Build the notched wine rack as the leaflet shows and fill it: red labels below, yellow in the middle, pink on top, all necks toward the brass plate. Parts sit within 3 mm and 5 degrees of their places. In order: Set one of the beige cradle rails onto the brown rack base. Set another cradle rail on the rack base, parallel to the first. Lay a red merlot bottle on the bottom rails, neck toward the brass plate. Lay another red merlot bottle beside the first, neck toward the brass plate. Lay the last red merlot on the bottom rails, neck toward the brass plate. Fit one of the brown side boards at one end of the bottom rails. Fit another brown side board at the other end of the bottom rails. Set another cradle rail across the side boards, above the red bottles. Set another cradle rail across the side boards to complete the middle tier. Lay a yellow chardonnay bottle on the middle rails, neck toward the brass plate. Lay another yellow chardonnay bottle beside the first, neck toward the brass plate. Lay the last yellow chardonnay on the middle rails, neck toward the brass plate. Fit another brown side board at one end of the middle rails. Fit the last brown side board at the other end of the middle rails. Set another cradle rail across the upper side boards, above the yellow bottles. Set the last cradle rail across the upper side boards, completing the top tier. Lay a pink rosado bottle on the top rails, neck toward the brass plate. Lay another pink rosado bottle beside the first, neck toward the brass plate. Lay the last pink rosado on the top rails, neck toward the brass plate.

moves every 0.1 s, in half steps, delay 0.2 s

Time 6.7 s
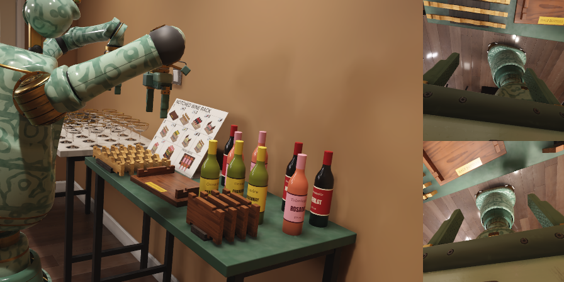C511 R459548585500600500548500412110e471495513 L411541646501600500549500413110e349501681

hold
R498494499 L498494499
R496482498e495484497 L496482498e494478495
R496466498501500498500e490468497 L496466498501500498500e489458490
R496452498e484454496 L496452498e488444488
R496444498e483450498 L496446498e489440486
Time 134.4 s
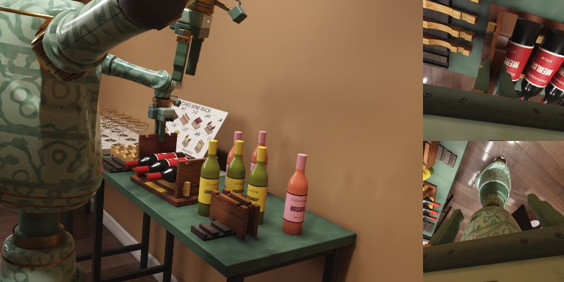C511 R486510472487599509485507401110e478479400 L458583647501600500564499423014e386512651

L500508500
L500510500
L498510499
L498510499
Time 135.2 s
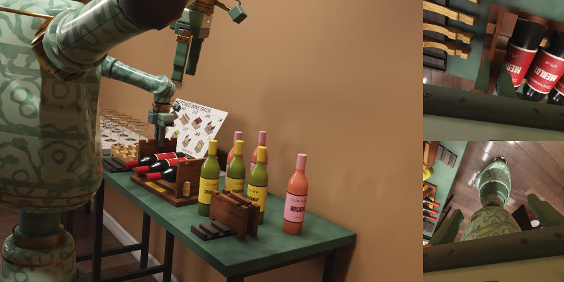C511 R486510472487599509485507401110e478479400 L458587647501600500564499423014e387514650

L498510499
L500512500
L500508500
hold
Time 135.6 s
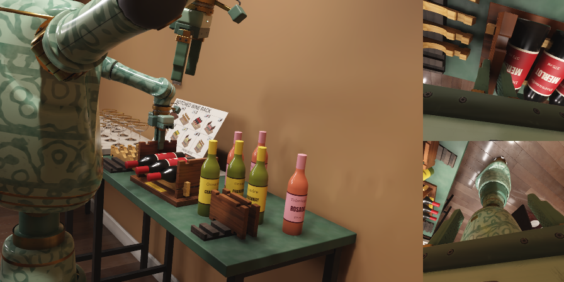C511 R486510472487599509485507401110e478479400 L458590647501600500564499423014e388514650

hold
hold
L500500500498500499516
hold
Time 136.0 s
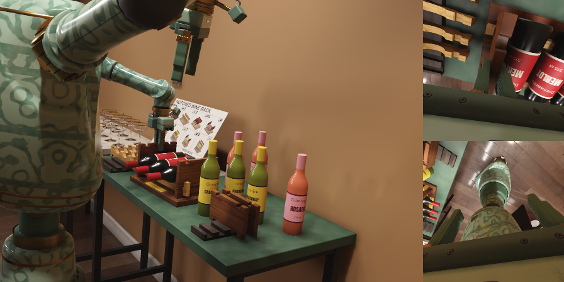C511 R486510472487599509485507401110e478479400 L458591647501600500564499423014e388515650

hold
hold
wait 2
L498490499
L500480500
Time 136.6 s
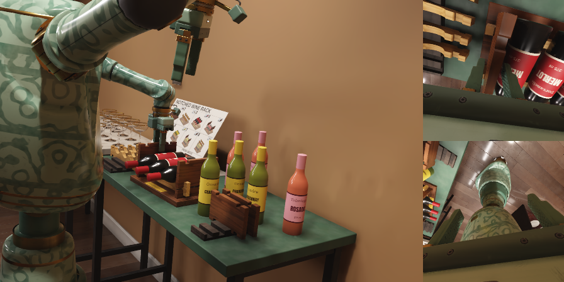C511 R486510472487599509485507401110e478479400 L458591647501600499564499423030e388515650

L501468503501502498500
L500462504501508498500
L502462510500516496500
L504466515498522495500
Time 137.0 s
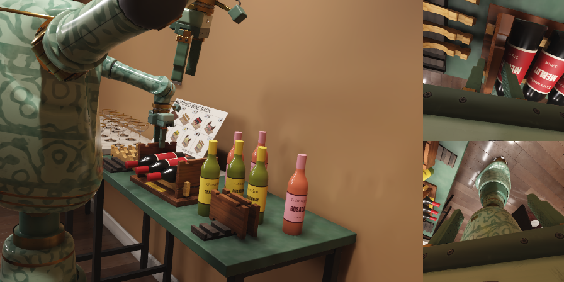C511 R486510472487599509485507401110e478479400 L458585647502600500562498422030e386513651

L504478520497530492500
L505488525495536491500
L503496526494538490500
L501498525495538491500
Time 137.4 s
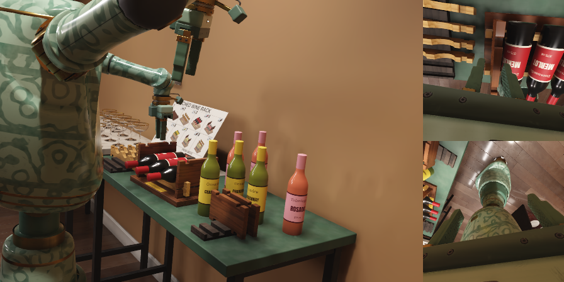C511 R486510472487599509485507401110e478479400 L459580651507600497544494411030e384510651

L498500521497538492500
L494502521499538493500
L489504522501538494500
L487506522501538494500
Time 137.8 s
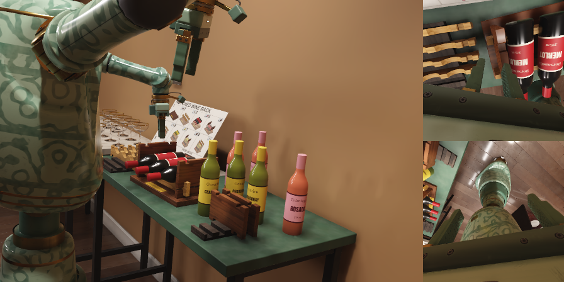C511 R486510472487599509485507401110e478479400 L459580656511599493521490403030e382510651

L485506522502538492500
L486508520504538493500
L486508520504538493500
L486506520501540494500
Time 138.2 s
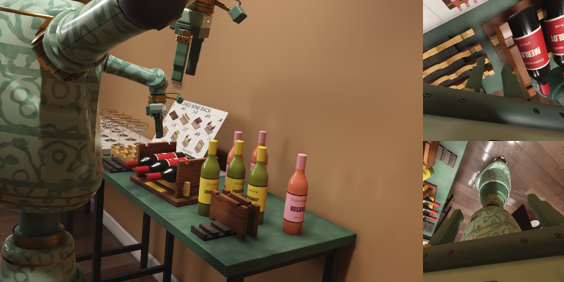C511 R486510472487599509485507401110e478479400 L456582661514598490490492401030e379509650

L483506521501540494500
L483508521501538494500
L481510520502538492500
L478512518499538493500
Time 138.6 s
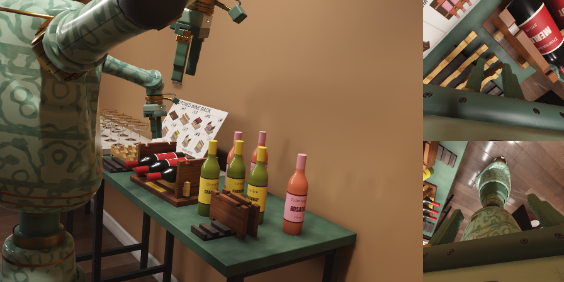C511 R486510472487599509485507401110e478479400 L453583665516598487463494407030e378509650

L465518521499538493500
L451528523499538493500
L435540523500538491500
L426548524500536491500
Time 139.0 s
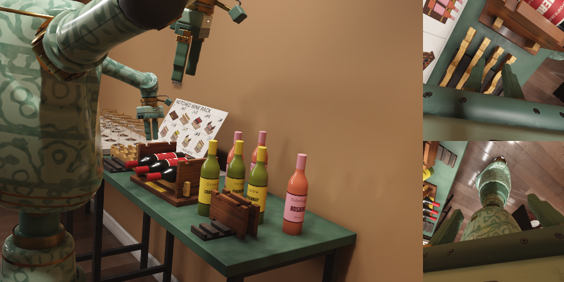C511 R486510472487599509485507401110e478479400 L446588670517597482439496421030e375508650

L426546524499532493500
L437538518498528495500
L454526511500520496500
L471516508501512498500
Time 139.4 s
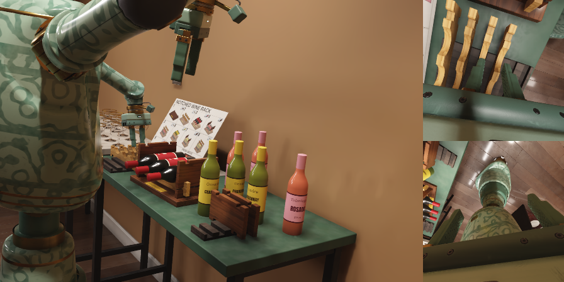C511 R486510472487599509485507401110e478479400 L432597674518596477422500437030e372507649

L485508504
hold
L501500498500500500500
hold
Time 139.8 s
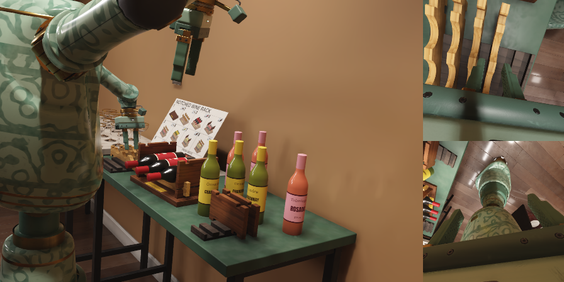C511 R486510472487599509485507401110e478479400 L428599675518596477419501441030e371507649

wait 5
L500506500
L500514500
L498528499
L498538499
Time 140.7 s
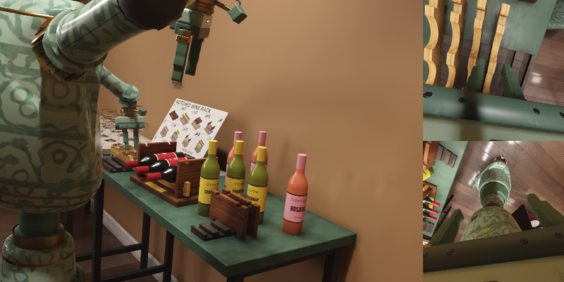C511 R486510472487599509485507401110e478479400 L428600675518596477419501441030e372508649

L498544499
L500542500
L500532500
L500520500
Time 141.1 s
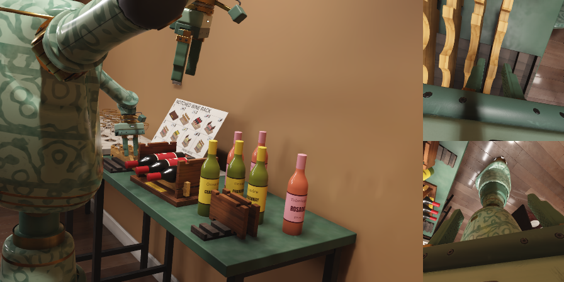C511 R486510472487599509485507401110e478479400 L428608675518596477419501441030e375513649

L500508500
hold
L500500500
L500500500500502500470
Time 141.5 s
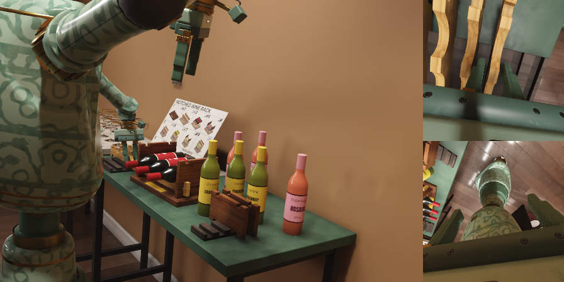C511 R486510472487599509485507401110e478479400 L428612675518596477419501441030e376515649

hold
hold
hold
hold
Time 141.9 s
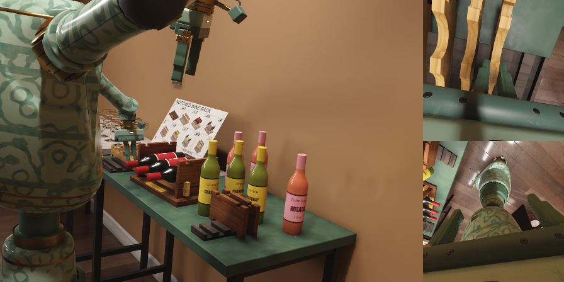C511 R486510472487599509485507401110e478479400 L428612675517596477419501442014e376516649

hold
L500488500
L500474500
L498454499
L498438499
L498430499
L500432500
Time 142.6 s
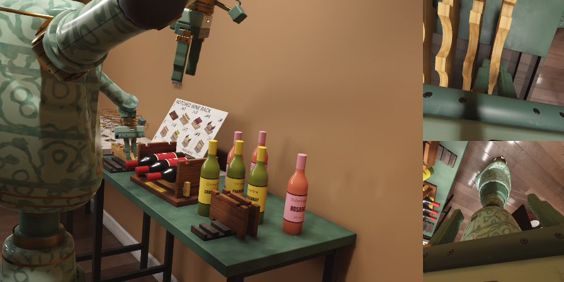C511 R486510473487599509485506401110e478479401 L428606675518596477419501442014e373510649

L500446500
L500464500
L500482500500498500500
hold
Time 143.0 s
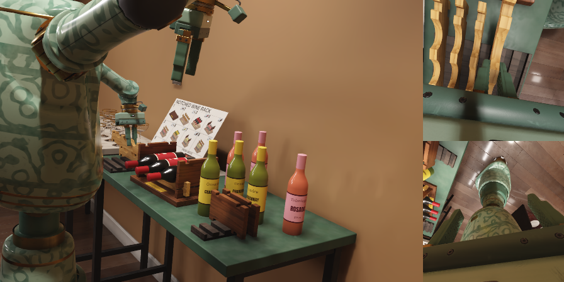C511 R486510472487599509485506401110e478479401 L428594675517596477418501442014e369504649

hold
hold
L504492502
L510480503500502500500
L520462505497504501500
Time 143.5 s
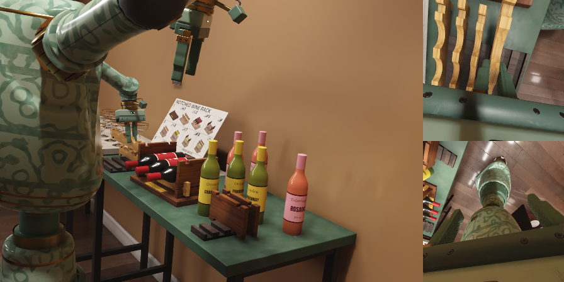C511 R486510472487599509485507401110e478479400 L428592675517596477419501442014e369504649

L529446505496504500500
L541434503496504500500
L551430496496504500500
L560442483
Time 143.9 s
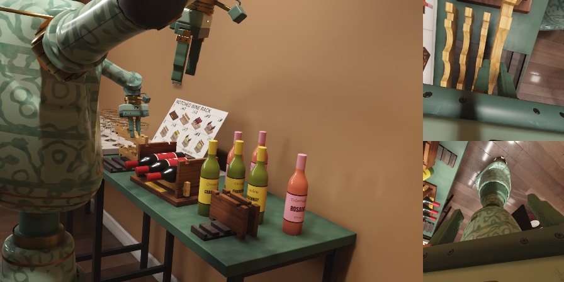C511 R486510473487599509485507401110e478479400 L433583676517595475418500443014e371504649

L565460468
L570480448
L575492434503498499500e529510505
L576500428504496500500
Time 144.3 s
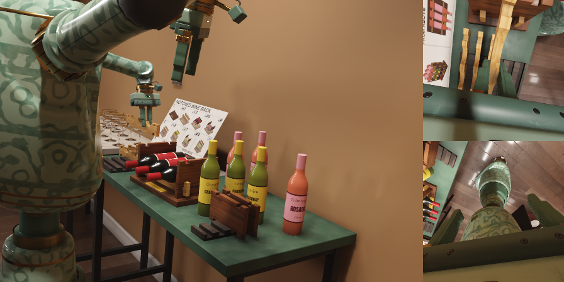C511 R486510472487599509485506401110e478479400 L443573673516595473417498445014e375506650

L576500428505496498500
L575502425503496499500
L577498426503496499500
L573498425503496499500
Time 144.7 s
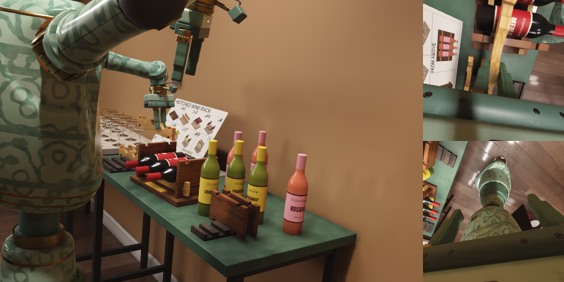C511 R486510472487599509485506401110e478479401 L459573659517596476418500443014e381509651

L572494422503496499500
L570492421502494501500
L569490420
L565492423500496500500
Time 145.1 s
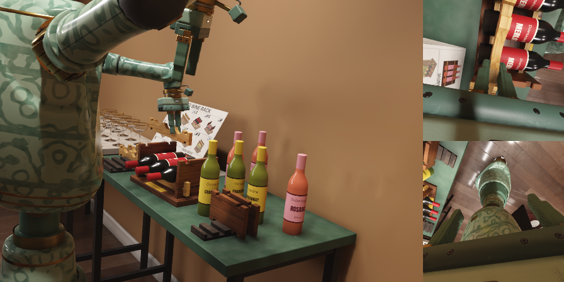C511 R486510473487599509485506401110e478479401 L474572643518596478420501440014e392514650

L561496427499496497500
L549502442498496499500
L536508455
L521510475
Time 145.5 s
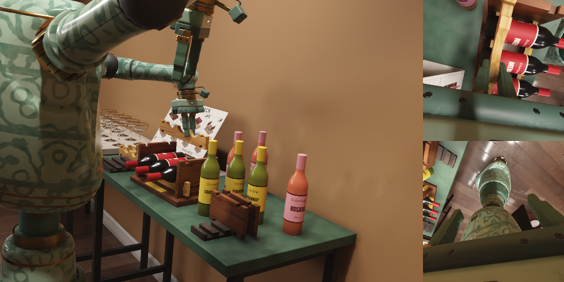C511 R486510472487599509485506401110e478479401 L489571625518596478422501437014e409519647

L511510487
L502506496
hold
hold
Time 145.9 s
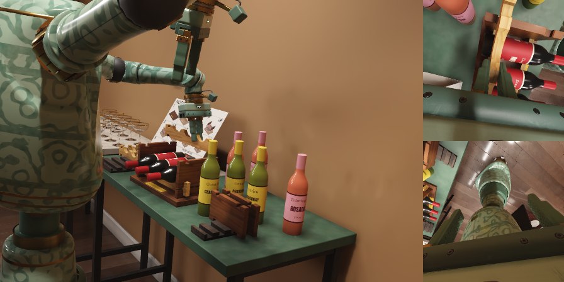C511 R486510472487599509485507401110e478479401 L493573620518596478423500437014e412521646

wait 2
L500498500502498501500
L500502500503498499500
L500506500
L498510499501500498500
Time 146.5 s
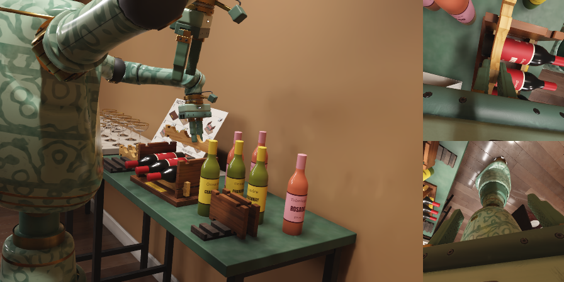C511 R486510472487599509485507401110e478479400 L494574620519596479423501436014e412521646

L500510500501498498500
L500510500
L498508499
L498510499
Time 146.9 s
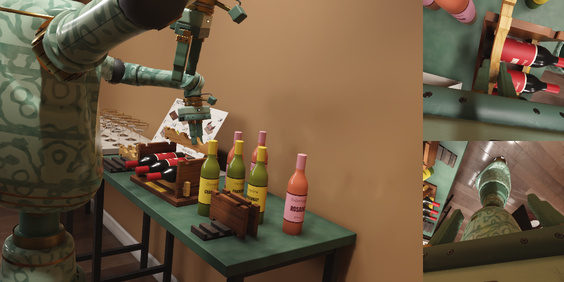C511 R486510472487599509485507401110e478479400 L494576620520596480424502435014e412522646

L497510501
L499510502
L500508500
L498510499
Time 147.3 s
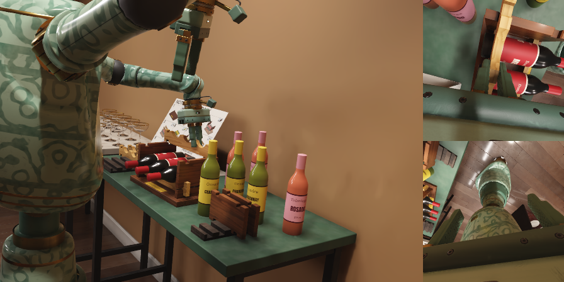C511 R486510472487599509485507401110e478479400 L493578620520596480424502436014e411522646

L498510499
L498510499
L500510500
L500510500
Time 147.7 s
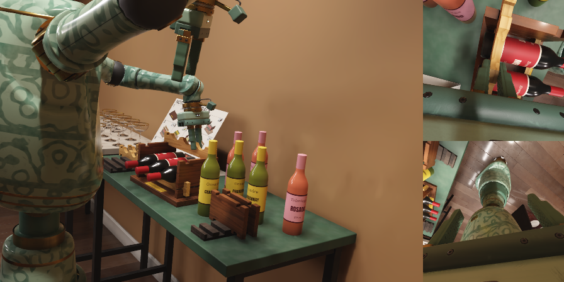C511 R486510472487599509485507401110e478479400 L493581620520596480424502436014e412524645

L498510499
hold
hold
hold
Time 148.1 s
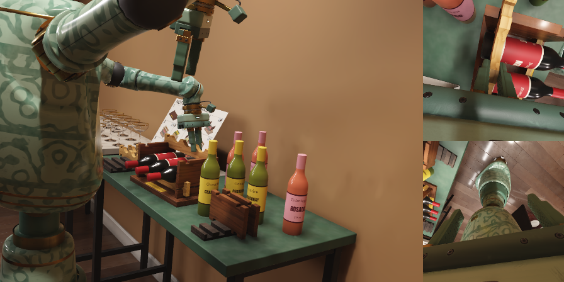C511 R486510472487599509485507401110e478479401 L493582620520596479424502435014e411524645

L500498500500500500500
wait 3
L500500500500500500515
hold
hold
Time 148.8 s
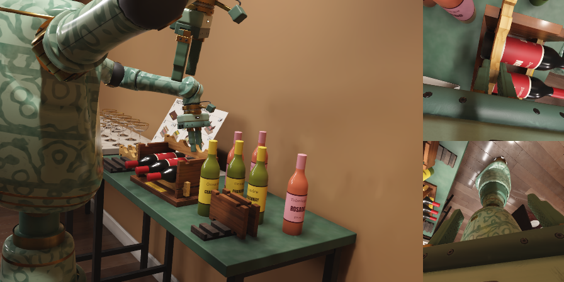C511 R486510472487599509485507401110e478479400 L494582620520596479424502436015e411524645

L498498499
hold
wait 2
L500494500
L498484499
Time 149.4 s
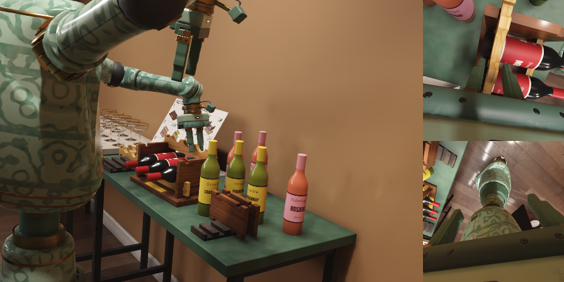C511 R486510472487599509485507401110e478479400 L493582620520596479424502435029e411524645

L491472505500502500500
L483462512499502502500
L467458526499502502500
L452460539499502502500
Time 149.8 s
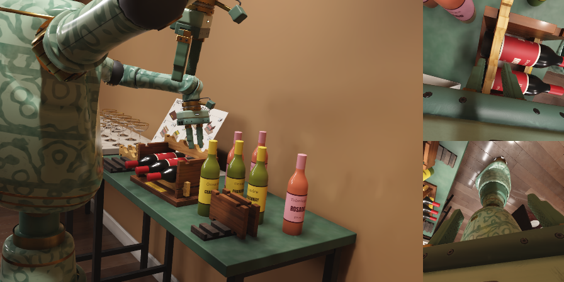C511 R486510472487599509485507401110e478479401 L492577621520596479423502436029e410522646

L435470555499502502500
L424478563498502504500
L419482569498500504500
L419484569
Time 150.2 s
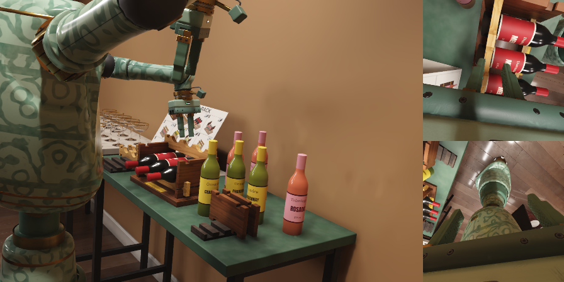C511 R486510472486599509485507401110e478479400 L480571632518596478422501437029e397516650

L421488570
L421492570
L426506568
L433520567
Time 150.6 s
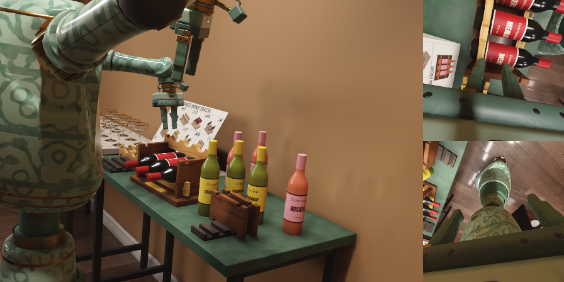C511 R486510472486599509485507401110e478479400 L463568646518596478422500437029e382509651

L441540565
L446556565500502500500
L450568565500504500500
L453572564500506500500
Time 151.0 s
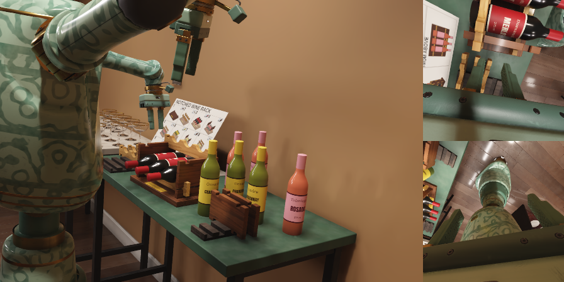C511 R486510472487599509485507401110e478479400 L451576660517596478422500437029e375506650

L454574562
L455572560503504499500
L461562552503504499500
L468552542501504498500
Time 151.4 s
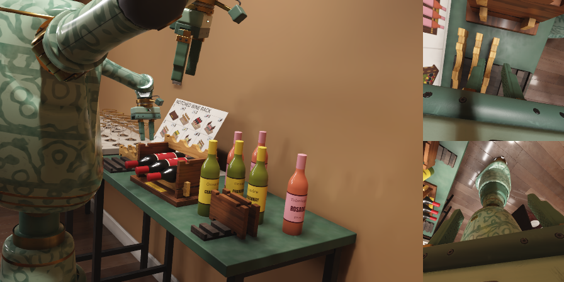C511 R486510472487599509485507401110e478479400 L441591673517596477420500440029e376510650

L479536530
L486522520502502501500
hold
L496502503
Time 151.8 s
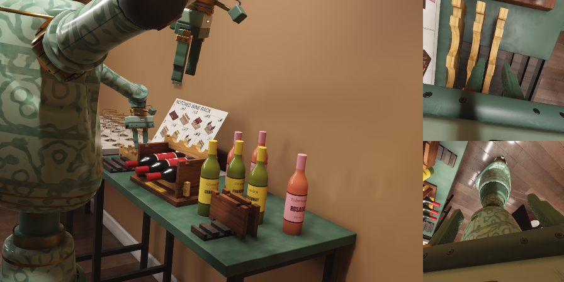C511 R486510473487599509485507401110e478479400 L436600680517596477419500442029e379514650

hold
hold
L500504500
L500512500
L500526500501500498500
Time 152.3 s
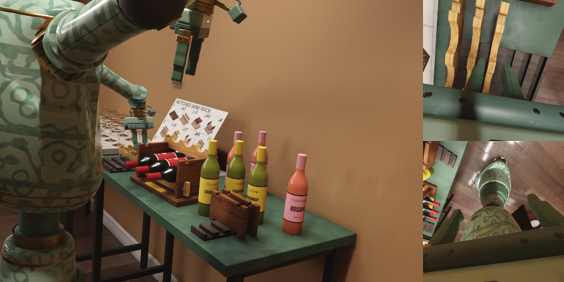C511 R486510472487599509485507401110e478479400 L436600681517596477419500442029e379515649

L500538500
L500542500
L500540500
L500530500
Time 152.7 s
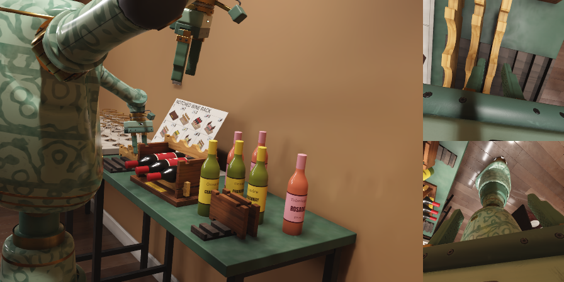C511 R486510472487599509485507401110e478479400 L436606681518596477419501442029e382519649

L500520500
hold
L500502500
L500500500
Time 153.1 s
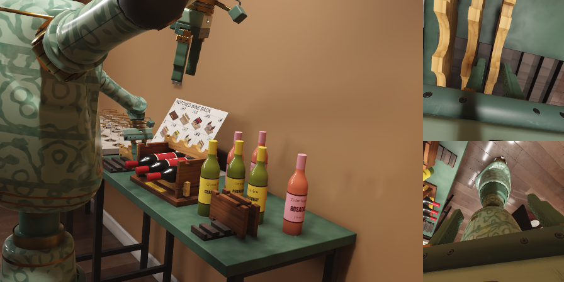C511 R486510472487599509485507401110e478479400 L436612681518596477419501442029e384522648

L500500500500500500471
hold
hold
hold
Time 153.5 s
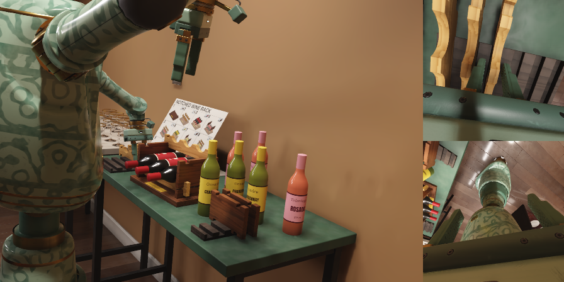C511 R486510472487599509485507401110e478479400 L436612681518596477419501442014e384522648

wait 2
L498488499
L498476499
L500454500
L500438500
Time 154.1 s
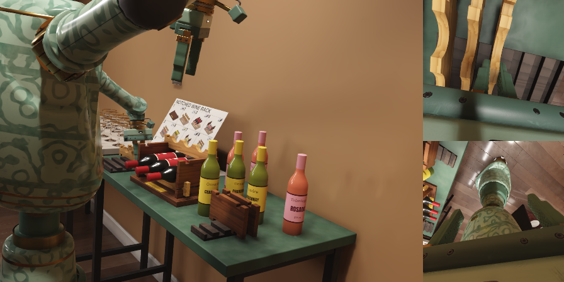C511 R486510473487599509485506401110e478479401 L436611681518596477419501442014e383521649

L498428499
L498430499
L500446500
L501466498
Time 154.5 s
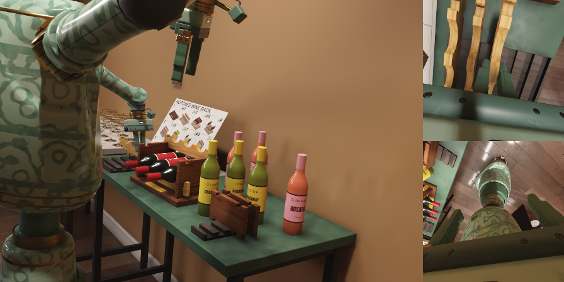C511 R486510472487599509485506401110e478479401 L436598681517596478419501442014e378513650

L501484498500498500500
hold
L497498501500500500500
hold
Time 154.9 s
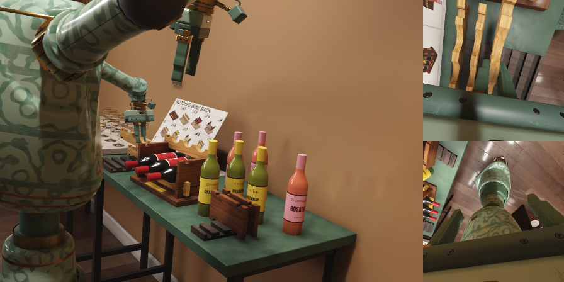C511 R486510473487599509485506401110e478479401 L436592681518596478419501441014e376511650

hold
L498492495500498500500
L496480489502496501500
L493462483501494503500
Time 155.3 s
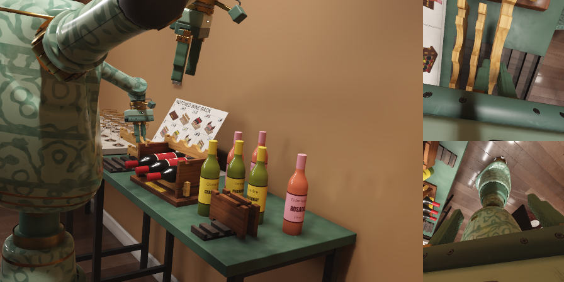C511 R486510473487599509485507401110e478479400 L436592681518596477419501441014e376510650

L490446475501492503500
L487428467501490503500
L486418462501488503500
L487422462501488503500e456454485
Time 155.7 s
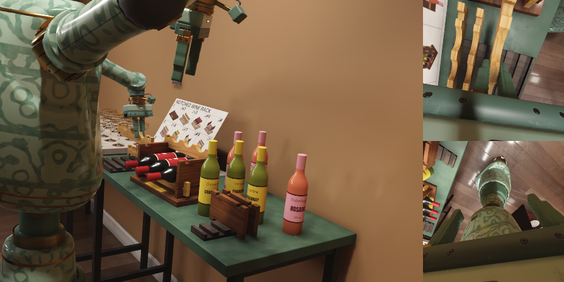C511 R486510473487599509485506401110e478479401 L434584677517596479422501437014e369502648

L489434468501490503500e465466485
L491454478501492503500e476482490
L493472488e486486493
L498484495500498500500e495494497
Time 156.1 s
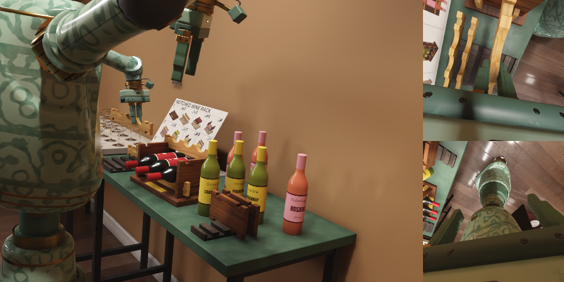C511 R486510472487599509485507401110e478480401 L432569670517597482427500431014e361494646

hold
hold
hold
B500499499
